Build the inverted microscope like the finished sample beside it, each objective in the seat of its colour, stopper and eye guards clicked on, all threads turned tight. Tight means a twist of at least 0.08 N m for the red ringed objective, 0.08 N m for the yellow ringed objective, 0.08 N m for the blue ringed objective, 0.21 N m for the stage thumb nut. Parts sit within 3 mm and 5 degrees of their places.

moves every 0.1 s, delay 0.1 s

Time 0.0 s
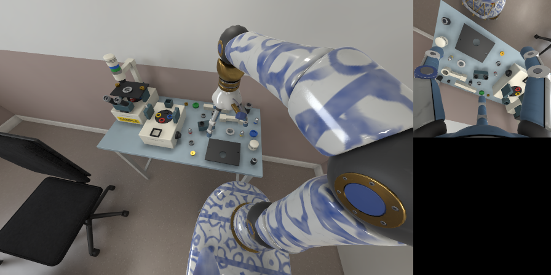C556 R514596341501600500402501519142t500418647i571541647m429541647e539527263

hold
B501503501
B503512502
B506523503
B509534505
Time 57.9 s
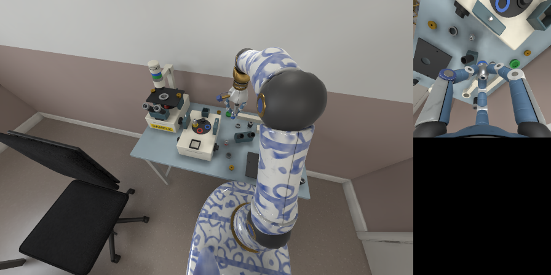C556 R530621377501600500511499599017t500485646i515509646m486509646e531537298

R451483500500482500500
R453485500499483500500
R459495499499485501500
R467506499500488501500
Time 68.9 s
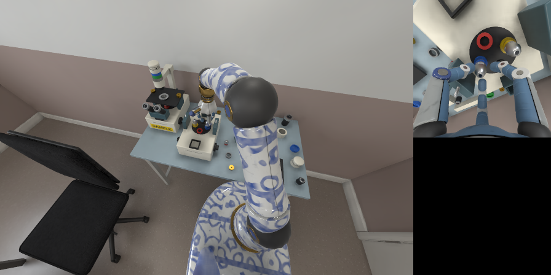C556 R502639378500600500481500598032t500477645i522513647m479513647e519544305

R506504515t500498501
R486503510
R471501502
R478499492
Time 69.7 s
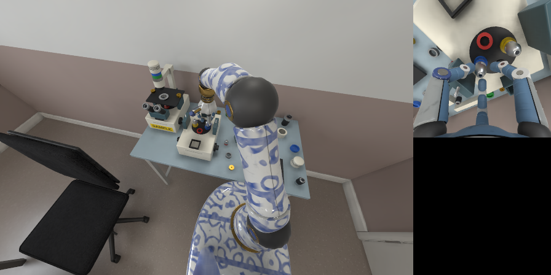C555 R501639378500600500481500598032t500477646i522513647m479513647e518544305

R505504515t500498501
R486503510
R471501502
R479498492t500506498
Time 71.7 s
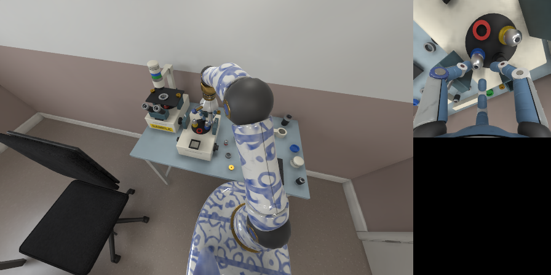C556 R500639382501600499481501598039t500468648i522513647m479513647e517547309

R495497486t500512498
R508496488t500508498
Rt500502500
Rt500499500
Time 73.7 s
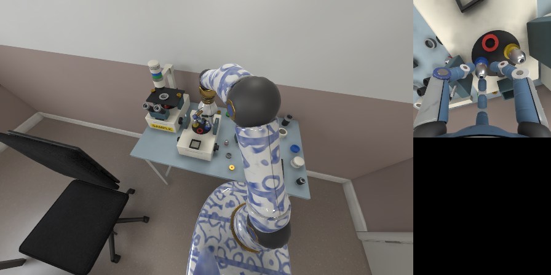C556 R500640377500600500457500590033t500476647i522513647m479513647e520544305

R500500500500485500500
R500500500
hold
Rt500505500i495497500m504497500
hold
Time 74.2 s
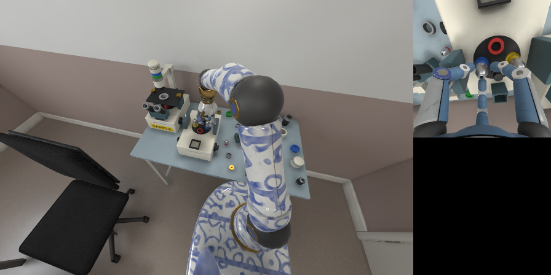C556 R500640377500600500440500580033t500476647i522513647m479513647e521544306

Rt500505500i495497500m504497500
Rt500505500i494497499m504497500
Rt500505500i495497499m504497500
Rt500500499i499499500m502499500
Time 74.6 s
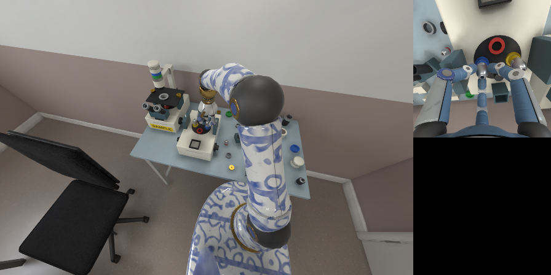C556 R500640377500600500440500580022t500482647i517510647m483510647e521544306

Rt500507496i491494495m509495495
Rt500514493i482489490m517490490
hold
Rm516491491
R500499500500507500500
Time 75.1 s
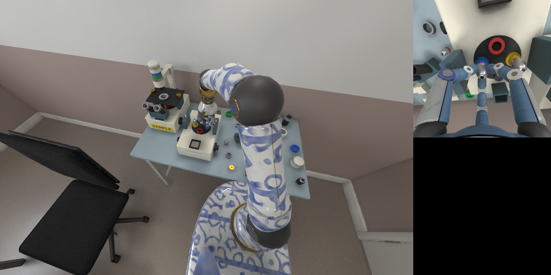C556 R500640377500600500440500580018t500483646i515509647m485508646e521544306

R500499500500520500500
R500499500500529500500i483491490m515491491
R500499500500532500500t500514493i481492489m515489490
R500499500500525500500t500515492i477493487m515486489
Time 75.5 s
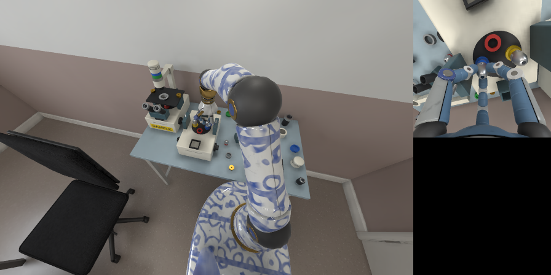C556 R500640377500600500463500593018t500483646i517506647m487511646e520544305

R499499500500512500500t500517491i475494486m516483488
Rt500518491i473495485m515481487
Rm515480487
Ri473497486m515479487
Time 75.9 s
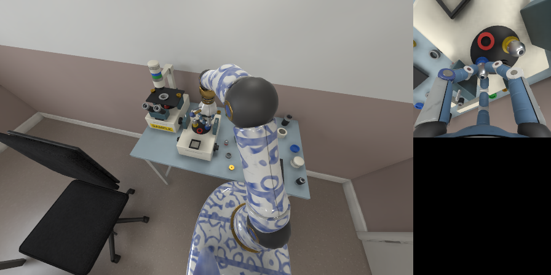C556 R500640377500600500485500599018t500483646i517504646m488512646e518544305

R500499500500497500500t500509496i487496494m509491494
R500499500500491500500t500499500i500499500m501500500
R500499500500491500500i501500500m499500500
R500499500500495500500t500499500i501501500m499501500
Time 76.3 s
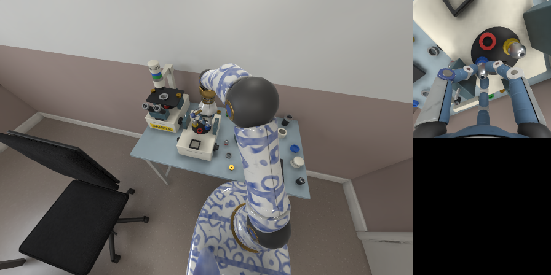C556 R500640377500600500477500597021t500482646i518504647m487513646e519544305

Rt500499499i501501499m499501499
Rt500498499i502501499m498501499
Rt500494500i504505500m494501500
Ri503506501m494500501
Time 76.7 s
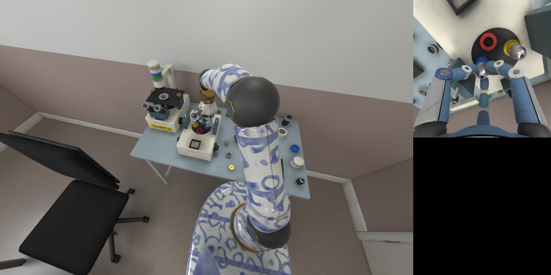C556 R500640377500600500474500597025t500480646i520505646m485514645e519544305

Ri501505501m495499501
Ri500503500
Ri500502500m498499500
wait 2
R500492500
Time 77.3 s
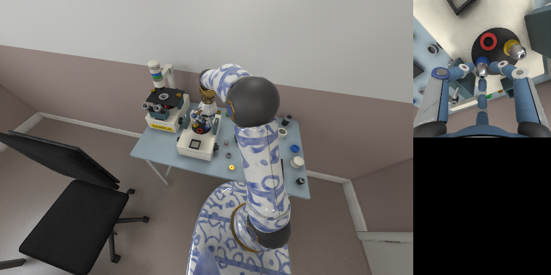C556 R500640377500600500474500597034t500475646i522512647m479513646e519544305

R500483499
R503472498500498500500
R508466497500494500500
R517470493500488500500
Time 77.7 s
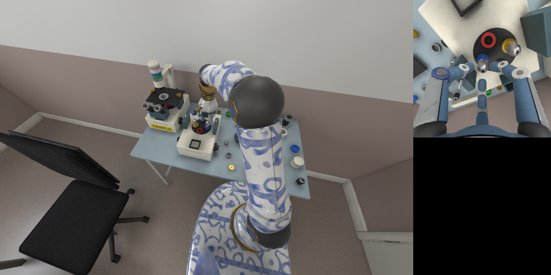C556 R501633376500600500473500596034t500475646i522512647m479513646e521542303

R526480489500482500500t500497500i502502500m497501500
R536491485500475500500
R542500482500470500500
R540508482500471500500
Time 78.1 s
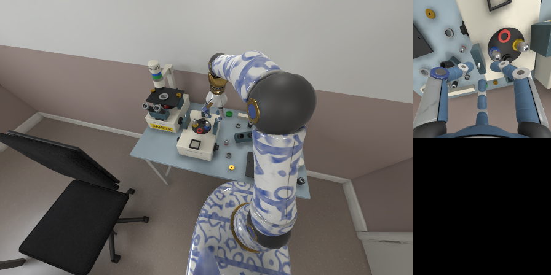C556 R512624372500600501448500586038t500473646i523513647m477513646e528536295

R535516484499475500500i501500500
R525527489499481499500
R516537494500488499500e499503509
R508544497
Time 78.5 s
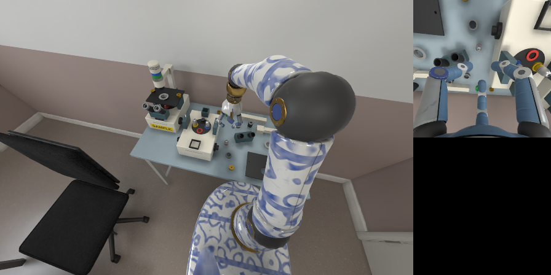C556 R528633365500600500419500558040t500472646i524514647m476514646e533534293

R502547499500499500500
R500542500
R500533500
R500521499
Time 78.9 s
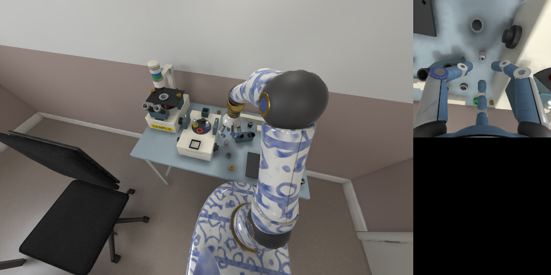C556 R529651364500600500417500556040t500472646i524514647m476514646e532538300

R500511499
R500505500
R500502500
R500501500
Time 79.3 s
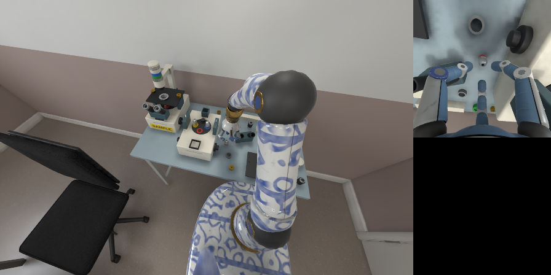C556 R529657364500600500417500556040t500472646i524514647m476514646e532540304

hold
hold
hold
R499508500
R499516500
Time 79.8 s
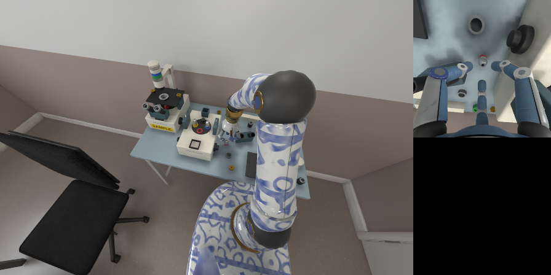C556 R529658364500600500417500556040t500472646i524514647m476514646e532540304

R499520500
R499521499t500502500i498499500m502499500
R500516500t500505498i492496497m507496497
R501510500t500501500i498499500m501500500
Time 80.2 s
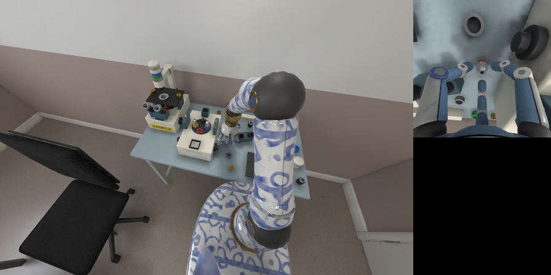C556 R528666364500600500417500556039t500472646i524514647m476514646e531544309

Rt500506499i492495497m507496498
R500501500t500513495i484491492m516491493
Rt500498501i503502501m497501501
R500500500t500495502i505503503m495503503
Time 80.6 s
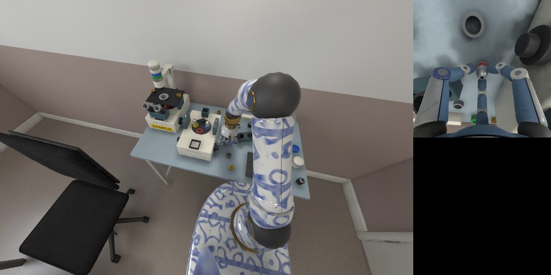C556 R528669364500600500417500556020t500480644i515508643m484509644e531545310

Rt500505499i493496498m507496498
Rt500518492i479488488m522488488
Rt500524487i472484480m529484480
Rt500520489i475486482m525486482
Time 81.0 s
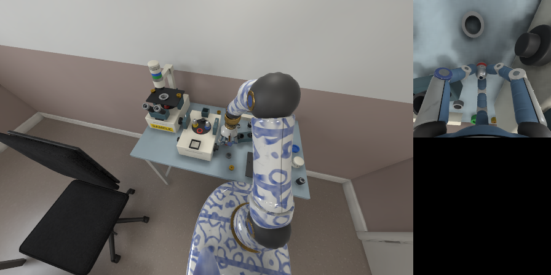C556 R528669364500600500417500556019t500481645i514508644m485508644e531545310

Ri476486483m524486483
hold
hold
R500492500
R500482500
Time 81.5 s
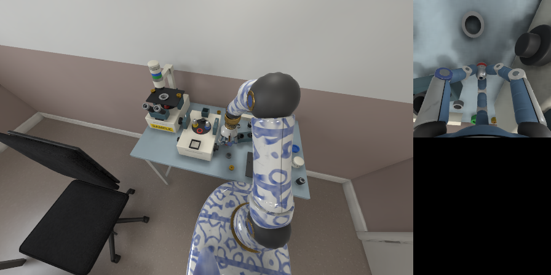C556 R528668364500600500417500556017t500482644i514508644m486508644e531544309

R500469500
R500457500
R499450499500499500500
R498450498500497500500
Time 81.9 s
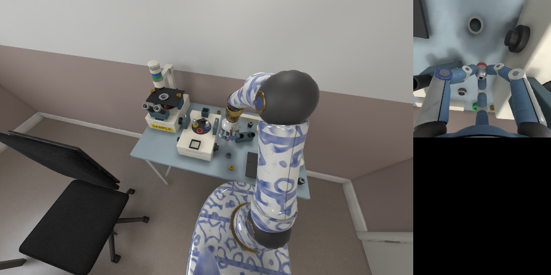C556 R528653364500600500417499556017t500482644i514508644m486508644e532540303

R496458495499492500500
R493468491499485500500
R489480487500477500500
R485489484500472500500
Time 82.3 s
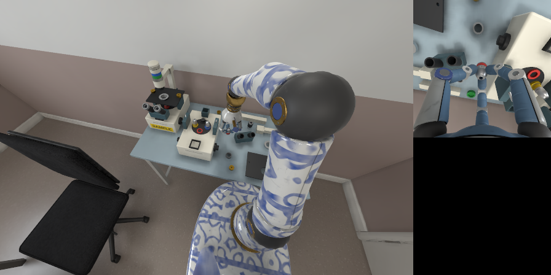C556 R526636361500600500409500541017t500482644i514508644m486508644e534534292

R483494484500469500500
R482495486500467500500
R481495490500467500500
R480495495500468500500
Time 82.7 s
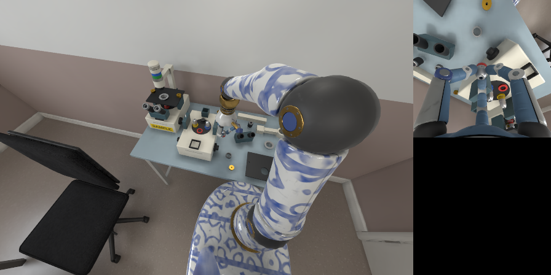C556 R518634355500600500400500494017t500482644i514508644m486508644e535531285

R478495500500468500500
R477495505500467500500
R475495510500467500500e491505511
R474496514500468501500
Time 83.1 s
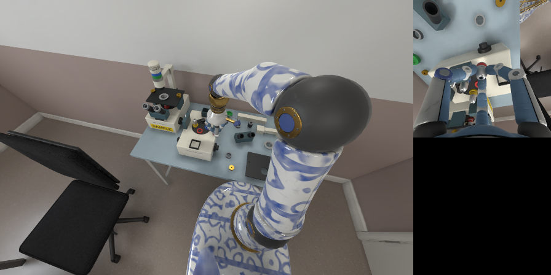C556 R508631356500600500416500446017t500482644i514508644m486508644e533532286

R472496518500468501500
R472495521500468500500
R473497523500469500500
R475500522501472501500
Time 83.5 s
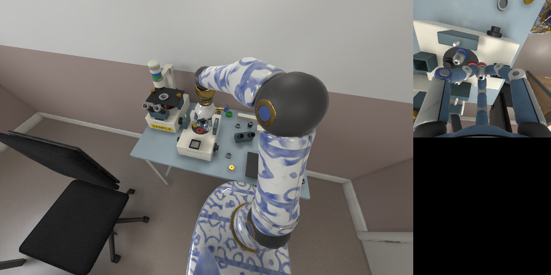C556 R496629364501600499451500413017t500482644i514508644m486508644e529536295

R483508516501481501500
R490514509501490500500
R496513504500496500500
R499508501
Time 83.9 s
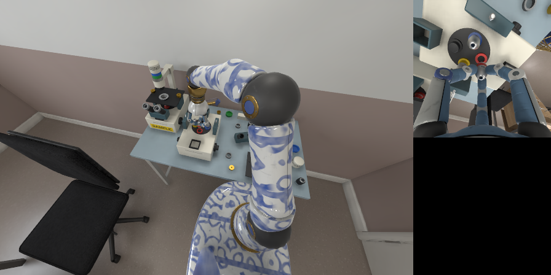C556 R489634370501600500475500403017t500482644i514508644m486508644e526541303

R501505500501500501500
R500503499
hold
R500500500
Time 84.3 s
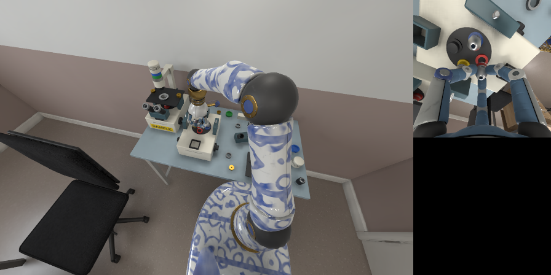C556 R489636370500600500475500403017t500482644i514508644m486508644e526542304

hold
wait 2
R500503499500500499500
R500508499501500498500
R500512499502500497500
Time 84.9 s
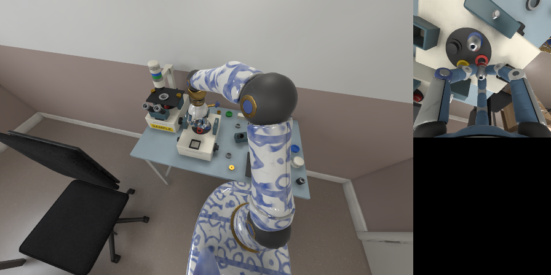C556 R489637370501600500475501403017t500482644i514508644m486508644e526542305

R500514499503500497500
R500512500502500498500
R500508500
R500505500
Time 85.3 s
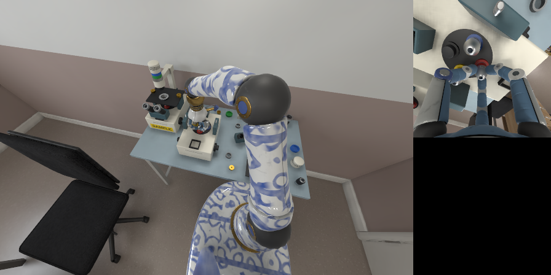C556 R489642370504600503475504403017t500482644i513508643m486508644e524543305

R501506500
Ri477487485m524486483
hold
hold
R501503500499507500500
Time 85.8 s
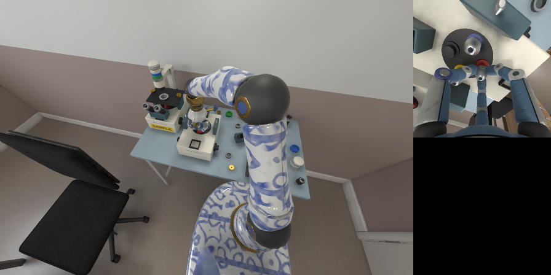C556 R489643370504600504475505403017t500482644i513508643m486508644e523543306

R500502500499512500500
R500500500500509500500
R500497500
hold
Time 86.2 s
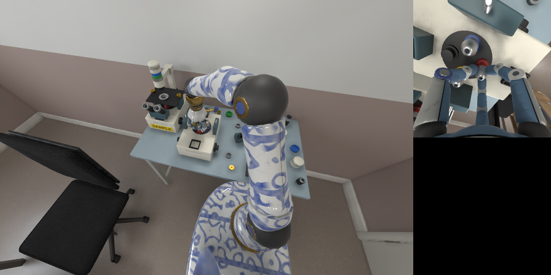C556 R489642370505600503464505407017t500482644i513508643m486508644e523543305

hold
hold
R501501499501500500500
R501503498502500501500
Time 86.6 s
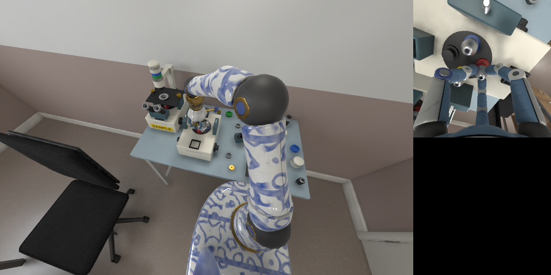C556 R489642370505600503464505407017t500482644i513508644m486508644e523543305

R501502499502500501500
hold
R501501500
R501502500
R501503500
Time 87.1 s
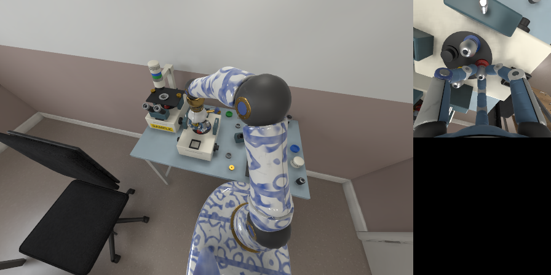C556 R489643370504600505464506407017t500482644i513508644m486508644e523542305

R500504500
R500505500
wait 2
R500503500500507500500
R500502500500513500500
R500500500500509500500
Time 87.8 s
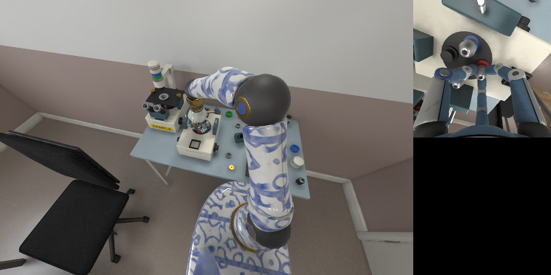C556 R489643370504600506460507409017t500481644i513508644m486508643e523542305

R500497500
hold
Rt500520489i477486484
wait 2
R500499500t500510495i488492493m513492493
R500500500t500501500i499500500m501500500
Rt500499500i501500500m499500500
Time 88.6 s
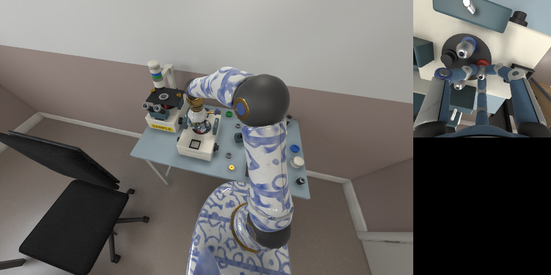C556 R489643370504600505453506412018t500481644i514508644m486508644e523542304

Rt500499500i501501500m499501500
Rt500498499i501501499m499501499
Ri501501500m499501500
Rm499501500
R500500500499500500500t500502500i499499500m500499500
R500500501498496501500i501501500m499500500
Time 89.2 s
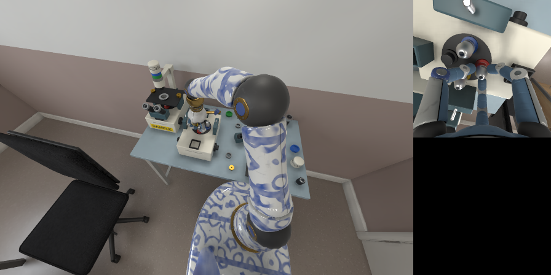C556 R489643370504600505453506412024t500478644i516509644m483510644e522542304

R500500501497492502500t500499501i503502501m497501501
R501499501497490502500t500498501i504502501
R500499502497490502500t500498501
R496497501498494502500t500498501i502501501m498501501
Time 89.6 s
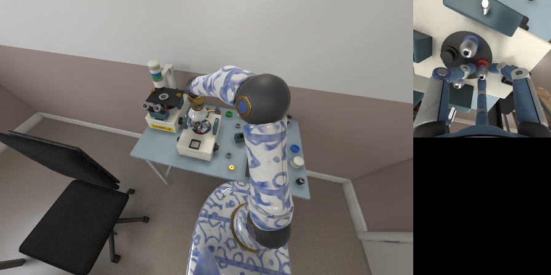C556 R489643370501600501464502407028t500478645i519511645m481510645e524543306

R492496500t500498501i502501501m498502501
R488498494
R489503488m499501501
R507503484
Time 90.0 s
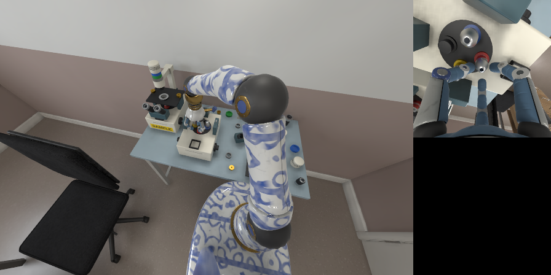C556 R485642369500600500467500406032t500476646i521512646m479512646e524544307

R524500484e509488484
R523499497
R505497512t500512497
R491498517t500508498
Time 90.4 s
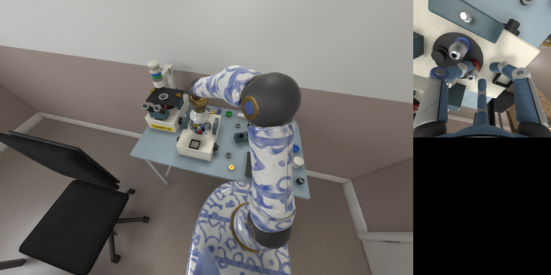C555 R491642367500600500467500406034t500473647i521512646m479512646e525541303

R486500509t500503499
R485501498t500499501
R488504490t500497501
R506503484
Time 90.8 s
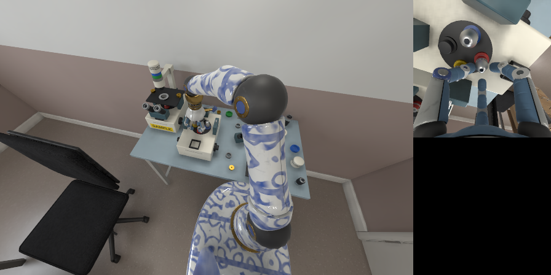C556 R485642368500600500467500406033t500475647i521512646m479512646e523543306

R524500484
R523498497
R506497512t500511497
R491498517t500507498
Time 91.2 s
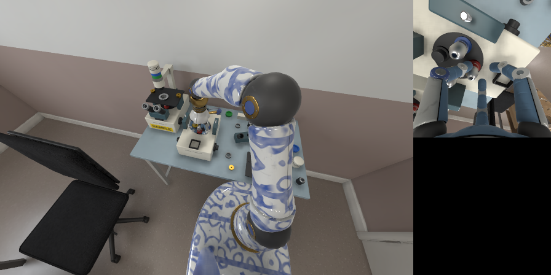C556 R491641368500600500467500406034t500474647i521512646m479512646e526542305

R486500510t500502499
R485501498t500499500
R488504489t500498501
R507503484
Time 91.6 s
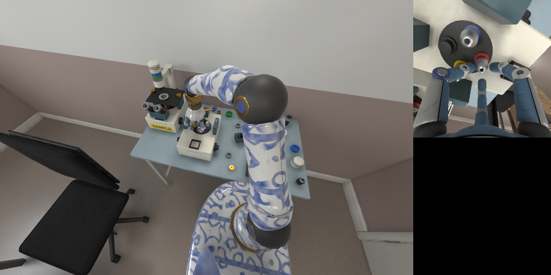C556 R485642369500600500467500406033t500476646i521512646m479512646e523544307

R524500484
R522498496
R504497512t500511497
R491498517t500507498
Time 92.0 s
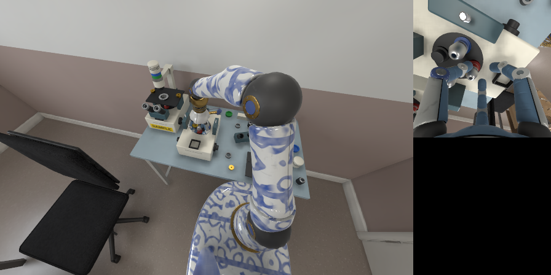C555 R491642367500600500467500406034t500473647i521512646m479512646e526541303

R486500510
R484501498t500499500
R488504490
R507503484t500498501
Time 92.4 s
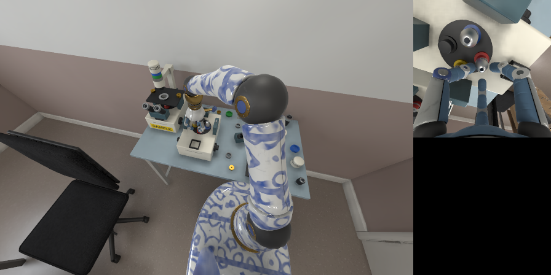C556 R485642369500600500467500406032t500476646i521512646m479512646e524544307

R524500484
R522498496
R505497512t500511497e497505507
R491498517t500507498
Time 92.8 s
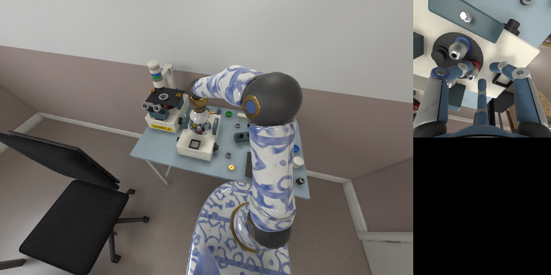C556 R491641368500600500467500406033t500475647i521512646m479512646e525542304

R486500509t500502499
R485501498t500499500
R488503490
R507503484
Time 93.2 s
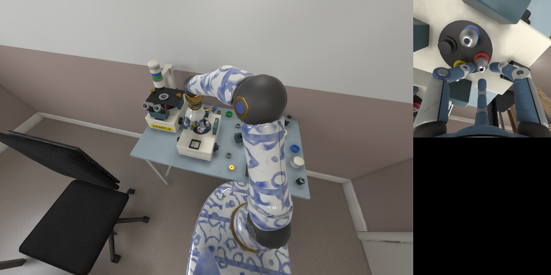C556 R485642369500600500467500406032t500476646i521512646m479512646e523544306

R524501484t500500501
R522499496t500506499
R506497511t500511497
R499497514t500507497
